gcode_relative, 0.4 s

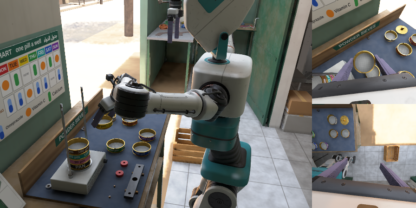R 373 -415 1279, 0 0 -100, 0 -100 0, 128. L 510 176 1019, 55 -17 -82, -29 -96 0, 82. Base. Camera -41 1078 1596, 29 -86 -43, -94 -33 3

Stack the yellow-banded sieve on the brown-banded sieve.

T2 G91 G1 X-44.8 Y72.9 Z28.1 A-0.1 B0.1 C4.8 S71.8
